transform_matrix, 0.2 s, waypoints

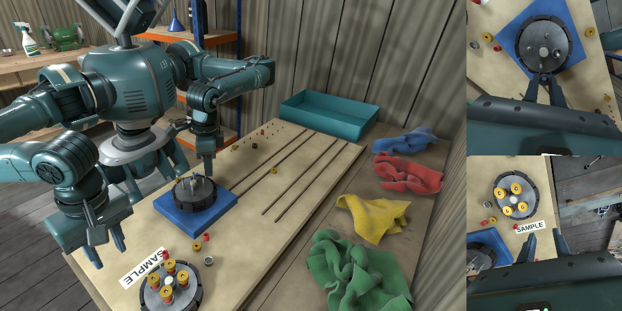R 462 -355 164, -1 -1 -100, 0 -100 1, 34. L 400 -37 141, -1 1 -100, -70 72 2, 20. Base. Camera 822 -421 567, -54 63 -56, 76 65 -1
right matrix: 1.000 -0.001 -0.010 0.462 -0.001 -1.000 -0.009 -0.355 -0.010 0.009 -1.000 0.164; gripper: 0.034
left matrix: -0.718 -0.696 -0.013 0.400 -0.696 0.718 0.012 -0.037 0.001 0.018 -1.000 0.141; gripper: 0.020
base: 0.000 0.000 0.000

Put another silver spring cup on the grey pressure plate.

right matrix: 1.000 -0.001 -0.009 0.463 -0.001 -1.000 -0.009 -0.355 -0.009 0.009 -1.000 0.164
left matrix: -0.706 -0.708 -0.008 0.394 -0.708 0.706 0.001 -0.058 0.005 0.006 -1.000 0.136; gripper: 0.000
